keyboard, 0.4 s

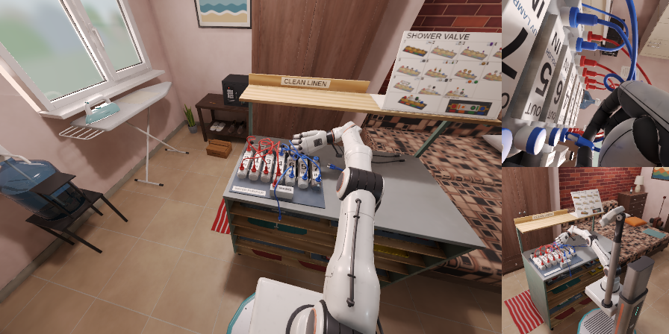R 217 563 749, -60 49 63, -75 -7 -66, 0, tips 24 52 153, 26 80 156, 9 64 89, -15 61 80, -31 59 73. Base. Head 14 43. Camera 1541, 0 69 73, 100 0 0

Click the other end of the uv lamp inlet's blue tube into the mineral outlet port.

> d1 f2 w1 i3 j2
